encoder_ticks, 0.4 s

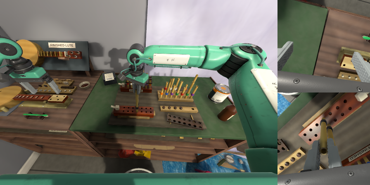R joints 102 18 -93 100 -78 88 -66, 526 11 1156, -1 1 -100, 54 84 0, 14. L joints 102 79 -85 110 98 -105 32, 483 467 1200, 0 0 -100, 0 100 0, 110. Torso joints 729. Base. Camera 139 2 1523, 72 0 -70, -1 -100 0
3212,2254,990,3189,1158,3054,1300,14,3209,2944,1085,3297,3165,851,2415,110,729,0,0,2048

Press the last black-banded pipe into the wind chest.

3213,2255,991,3191,1157,3054,1302,0,3208,2946,1084,3299,3164,852,2415,110,730,0,0,2048
